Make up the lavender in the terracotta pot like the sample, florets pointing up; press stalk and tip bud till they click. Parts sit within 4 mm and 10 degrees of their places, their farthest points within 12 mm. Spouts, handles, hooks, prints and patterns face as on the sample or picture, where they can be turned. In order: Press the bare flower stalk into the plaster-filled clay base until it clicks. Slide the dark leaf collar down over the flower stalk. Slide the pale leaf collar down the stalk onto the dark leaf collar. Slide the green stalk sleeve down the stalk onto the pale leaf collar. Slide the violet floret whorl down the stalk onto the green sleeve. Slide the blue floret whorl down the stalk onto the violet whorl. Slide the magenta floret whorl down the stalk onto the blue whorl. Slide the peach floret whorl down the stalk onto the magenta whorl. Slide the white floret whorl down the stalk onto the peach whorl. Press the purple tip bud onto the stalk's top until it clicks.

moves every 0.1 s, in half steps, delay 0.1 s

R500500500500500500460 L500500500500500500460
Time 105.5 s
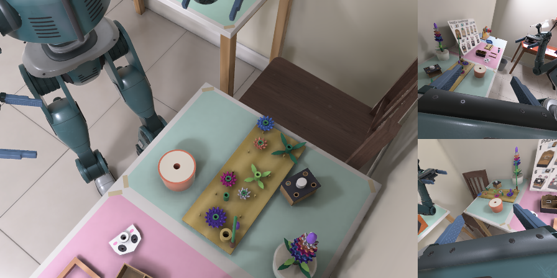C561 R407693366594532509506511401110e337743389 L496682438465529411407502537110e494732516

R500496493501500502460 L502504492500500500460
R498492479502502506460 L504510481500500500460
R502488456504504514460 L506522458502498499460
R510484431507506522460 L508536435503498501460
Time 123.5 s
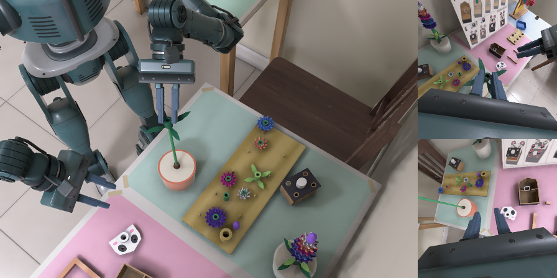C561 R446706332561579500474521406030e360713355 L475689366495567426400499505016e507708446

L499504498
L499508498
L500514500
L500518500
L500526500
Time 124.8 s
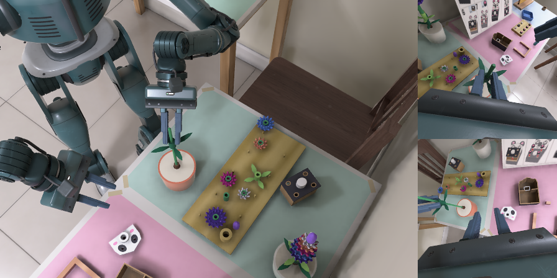C561 R446706332561579500474521406030e360713355 L474713365495567426400499505016e505722458

L500572500
L500570500
L500564500
L501550502
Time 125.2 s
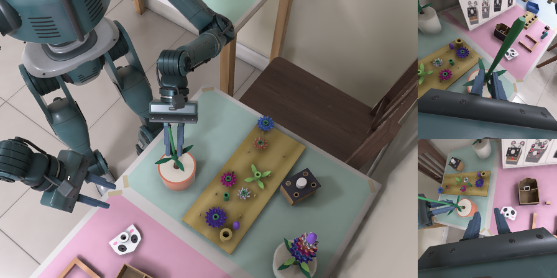C561 R446706332561579500474521406030e360713355 L474729365495567426400498505016e502730467

L500532500
L500516500
hold
L500502500
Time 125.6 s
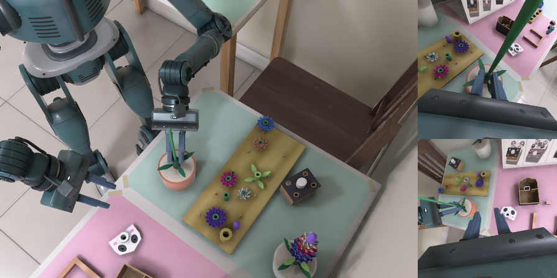C561 R446706332561579500474521406030e360713355 L474735365495567426400498505016e501731469

hold
hold
L500500500500500500511
hold
hold
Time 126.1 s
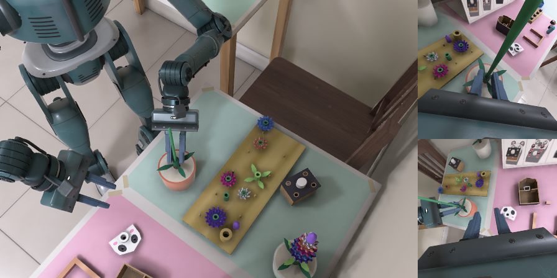C561 R446706332561579500474521406030e360713355 L474736365495567426400498505027e501731469

hold
L499496506
L500490514
L505482533
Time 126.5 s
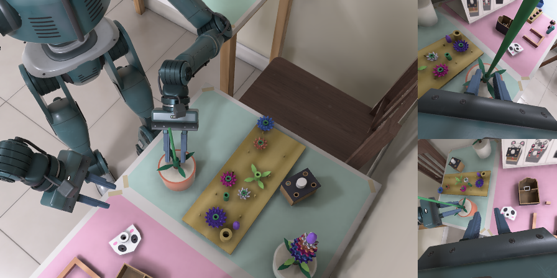C561 R446706332561579500474521406030e360713355 L474735367495567426400498505027e501731470

L508472552
L529476548500502500500
L562496522503506501500
L589514497504508499503
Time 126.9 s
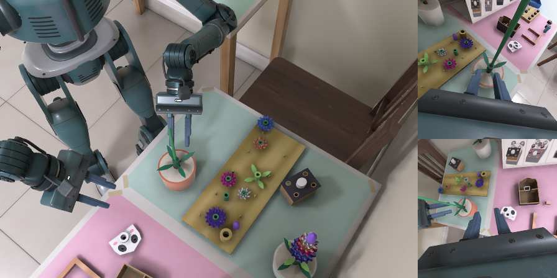C561 R446706332562579500474521406030e360713355 L478731375495567426400499506027e505729476

L597520484503508501500
L598520481502508499500
L598522481502508499500
L599522480503508498500
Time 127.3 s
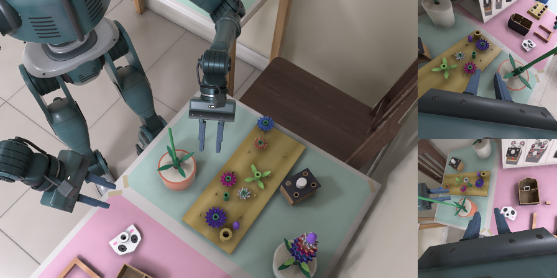C561 R446706332561579500474521406030e360713355 L498735371490569428401499512030e510724481

L598522479504508499500
L592520480503506501500
L586520482502506499500
L569516486502506499500
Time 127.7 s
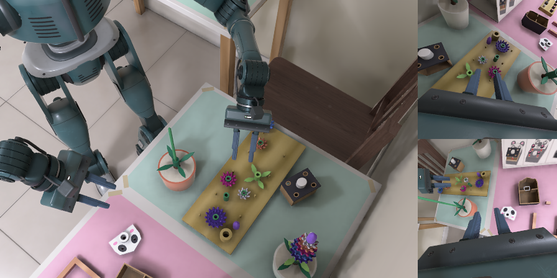C561 R446706332561579500474521406030e360713355 L518739367486570430402498517030e513719478

L547510491
L526506495
hold
L503500501
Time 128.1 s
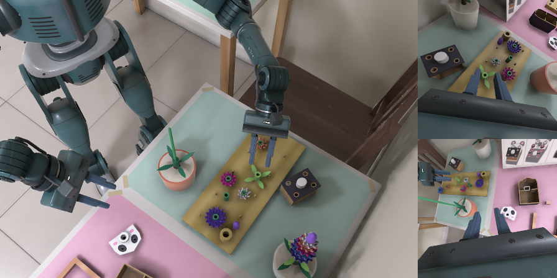C561 R446706332561579500474521406030e360713355 L527741365485571431402498520030e514717474

hold
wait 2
L499514496
L499528491
L497542488
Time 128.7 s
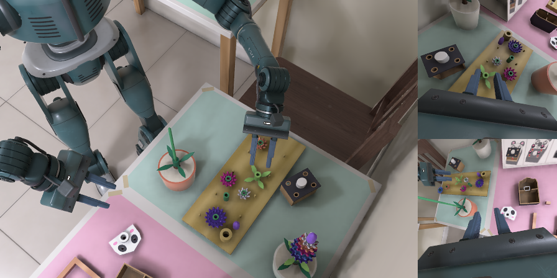C561 R446706332561579500474521406030e360713355 L527743365485571431402499519030e514717474

L496546486
L497542488
L499530491
L501514494
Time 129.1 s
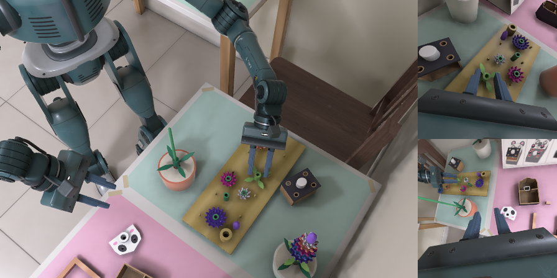C561 R446706332561579500474521406030e360713355 L527752362485571431402498519030e511720471

hold
hold
hold
L500500500500500500483
hold
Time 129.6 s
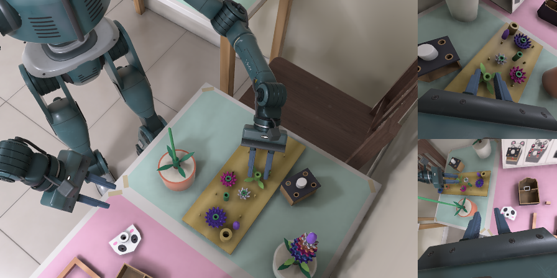C561 R446706332561579500474521406030e360713355 L527753362485571431402499519027e511721471

hold
hold
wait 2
L500492500
L500480500
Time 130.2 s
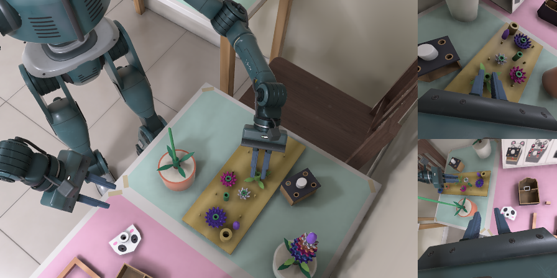C561 R446706332561579500474521406030e360713355 L527752362485571431402498519016e511720471

L498460501e504494499
L496444501
L484428501500498500500
L463418502500496500500
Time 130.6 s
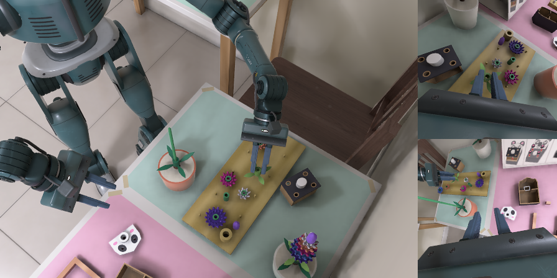C561 R446706332561579500474521406030e360713355 L526744362486571431402499519016e512719471

L446414502500494500500
L437414503500492500500
L436414504500492500500
L433412503500492500500
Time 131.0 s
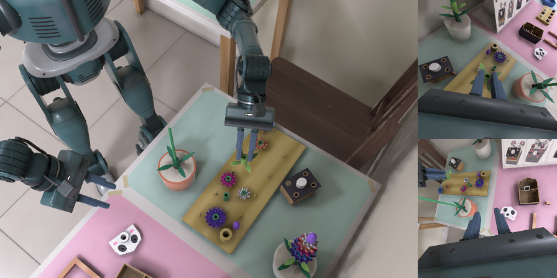C561 R446706332561579500474521406030e360713355 L513723363490571430401499514016e515714470

L433412503501492502500
L432414502501492502500
L430418503500492500500
L426420503500492500500
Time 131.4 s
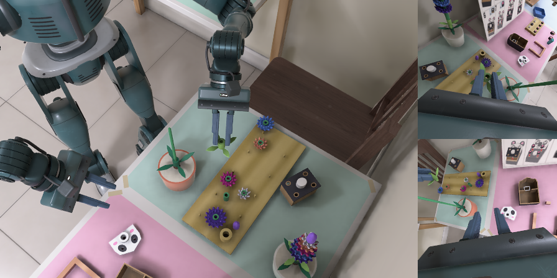C561 R446706332561579500474521406030e360713355 L501708364493571430400499509016e516710465

L423424503500490500500e488474441
L418432503500490500500
L423448503500492500500
L434466505500492500500
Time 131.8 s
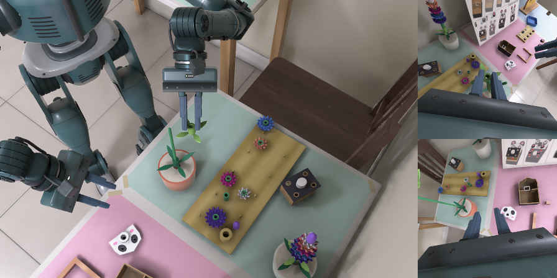C561 R446706332561579500474521406030e360713355 L483692365499571430400499501016e513703451

L447480503501494502500
L465490501500496500500
L481496500500498500500
hold
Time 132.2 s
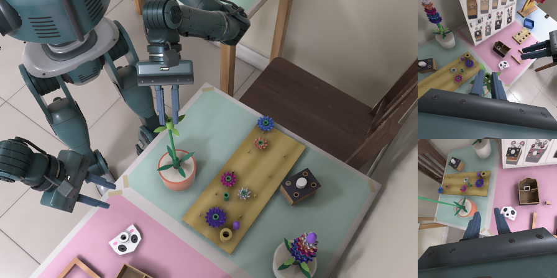C561 R446706332561579500474521406030e360713355 L475689365501571430400499498016e511701446

hold
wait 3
L502506499
L502510499
L500514500
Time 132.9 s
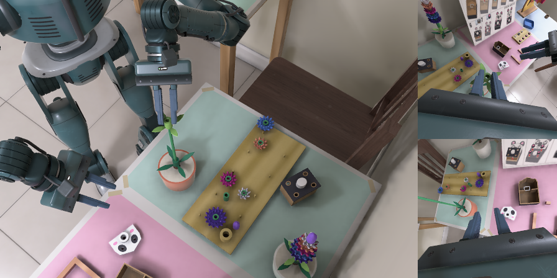C561 R446706332561579500474521406030e360713355 L475689365501572430400499497016e510701446

L500518500
L500528500
L500536500
L500552500
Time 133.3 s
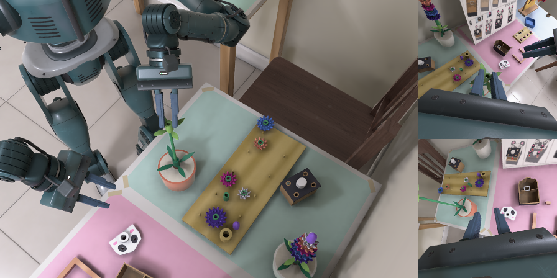C561 R446706332561579500474521406030e360713355 L475694365501572430400499497016e511705448

L500568500
L500576500
L500576500
L500576500
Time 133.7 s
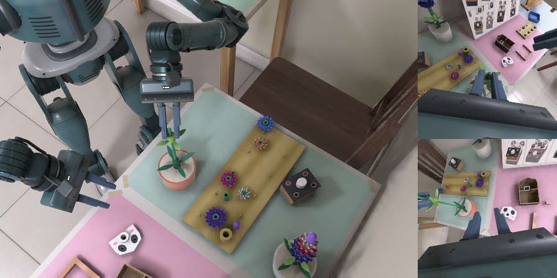C561 R446706332561579500474521406030e360713355 L475706365501571430400499497016e510711453

L500576500
L500574500
L500568500
L500554500
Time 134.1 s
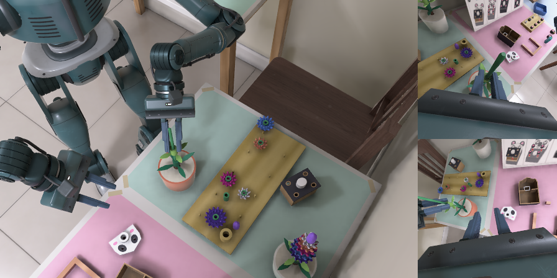C561 R446706332561579500474521406030e360713355 L474722365501571430400499497016e509718460

L500536500
L500518500
hold
hold
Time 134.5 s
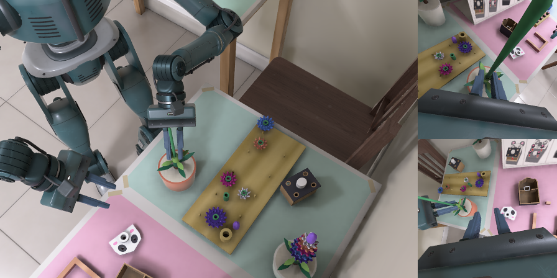C561 R446706332561579500474521406030e360713355 L474730365501571430400499497016e508721463

L500502500500500500511
hold
hold
hold
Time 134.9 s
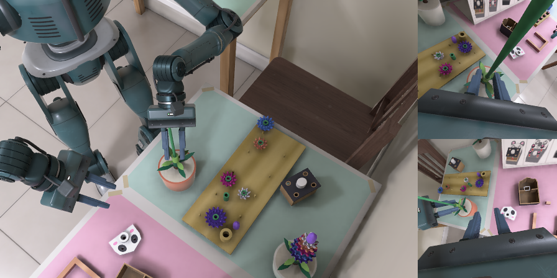C561 R446706332561579500474521406030e360713355 L474730365501571430400499497027e508722464

L501498502
L500494512
L501486523
L500476543
L507472555
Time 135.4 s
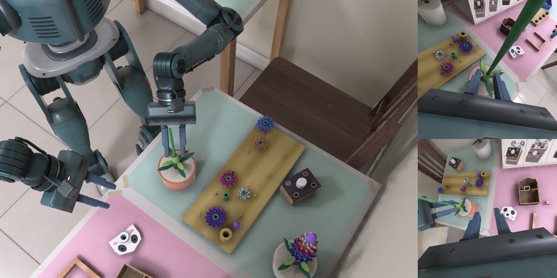C561 R446706332561579500474521406030e360713355 L475728368501571430400499497027e509721467

L538490532500502500500
L570514497
L583532467500504500500
L580540450
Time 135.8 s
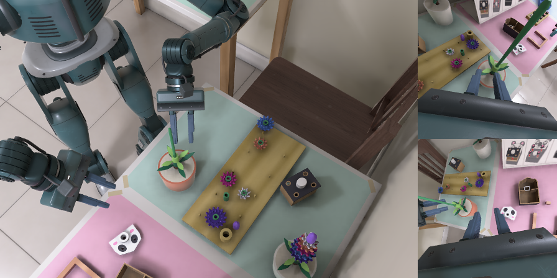C561 R446706332562579500474521406030e360713355 L484728372500571430400499498027e513718474

L573542440500504500500
L568542436
L559538437500504500500
L550534441
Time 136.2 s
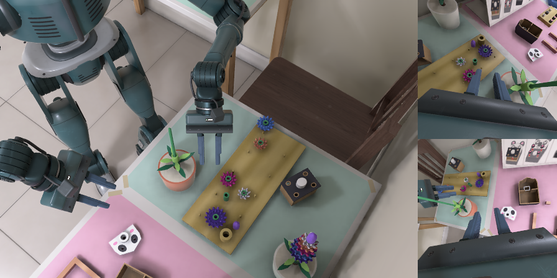C561 R446706332561579500474521406030e360713355 L497735362498571430400498501027e513718471

L535526455
L520516472
L508506487
hold
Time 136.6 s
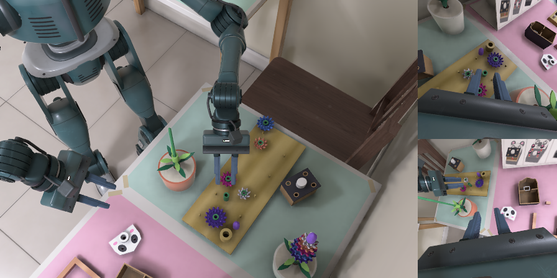C561 R446706332561579500474521406030e360713355 L506741352497571430400498502027e511718464

L499500498
L499500498500502500500
L500500500
hold
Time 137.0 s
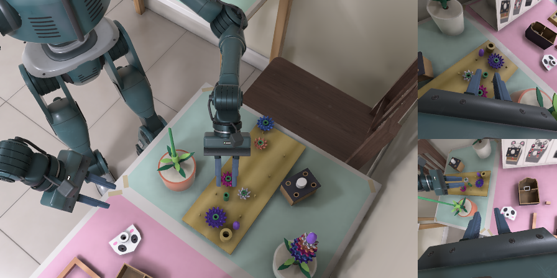C561 R446706332561579500474521406030e360713355 L506741351497571430400498503027e511718464

hold
hold
L499514496
L499528491
L500542488
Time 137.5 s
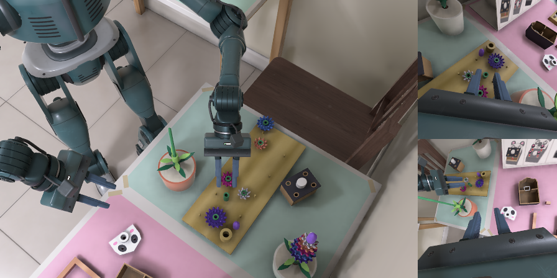C561 R446706332561579500474521406030e360713355 L506744351497571430400498503027e510718463

L500546486
L501540487
L501528490
L499514496
